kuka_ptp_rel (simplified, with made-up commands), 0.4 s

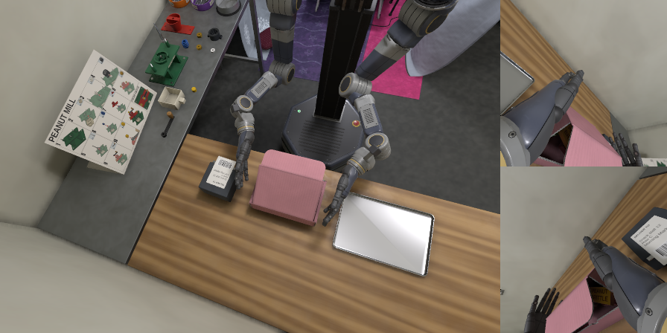R joints 3 16 9 93 58 -49 42, 606 -133 175, 41 91 -2, 89 -41 -21, 29, tips 56 104 74, 26 143 97, 4 154 102, -18 145 97, -43 118 91. L joints -43 33 60 87 39 -56 31, 635 51 180, 38 -92 -6, -90 -38 21, 30, tips 55 -104 74, 26 -143 96, 4 -154 102, -18 -145 97, -44 -116 91. Torso joints 552. Base. Camera 886 52 1008, -30 -25 -92, -33 93 -14

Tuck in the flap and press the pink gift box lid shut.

R: PTP_REL {A1 6.50, A2 -4.26, A3 0.43, A4 11.46, A5 0.35, A6 -18.10, A7 -16.11}
R: SET_little({little_x 0.2, little_y 2.3, little_z -1.9})
L: PTP_REL {A1 14.32, A2 9.00, A3 -12.69, A4 -6.04, A5 -8.20, A6 -18.65, A7 -12.54}
L: GRIP(29.7)
L: SET_little({little_x 4.0, little_y -6.7, little_z -4.5})
